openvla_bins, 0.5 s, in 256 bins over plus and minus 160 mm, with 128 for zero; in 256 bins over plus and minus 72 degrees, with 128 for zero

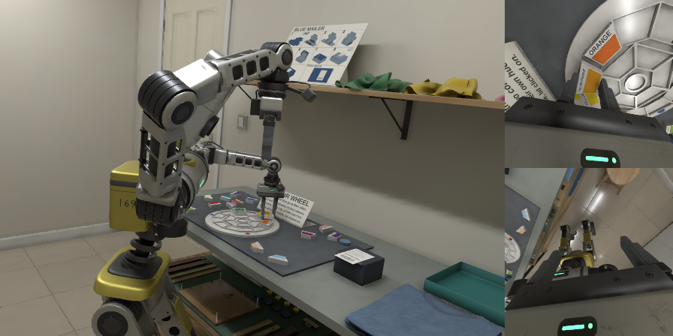R 32 -42 941, -9 97 21, -3 20 -98, 110. L 67 190 1738, -10 97 21, -98 -7 -18, 37. Base. Camera 598, 9 -97 -20

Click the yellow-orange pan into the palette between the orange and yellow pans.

128 128 128 128 128 128 255 127 138 130 128 128 128 62 128 128 128
